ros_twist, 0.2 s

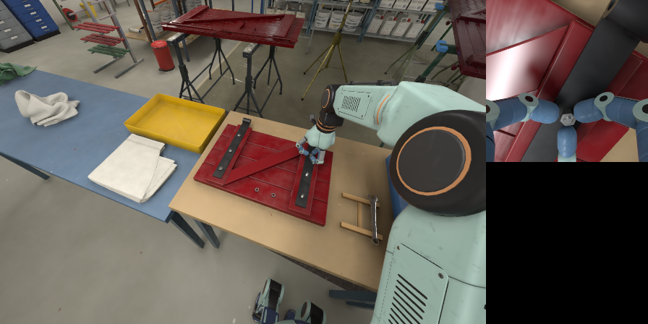R 525 202 47, -1 0 -100, 7 -100 0, 17, tips 0 -17 131, 14 8 132, -14 8 132. Base. Camera 40 244 582, 52 27 -81, 46 -89 0

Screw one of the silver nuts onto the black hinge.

twist: {linear: {x: 0.000, y: 0.000, z: 0.000}, angular: {x: 0.02, y: 0.01, z: 2.23}}
gripper: {position: 0.018}
thumb: {thumb_x: 0.000, thumb_y: 0.000, thumb_z: 0.000}
index: {index_x: 0.004, index_y: 0.005, index_z: 0.000}
middle: {middle_x: -0.005, middle_y: 0.002, middle_z: 0.002}
cmd_vel: {linear: {x: 0.000, y: 0.000}, angular: {z: 0.00}}
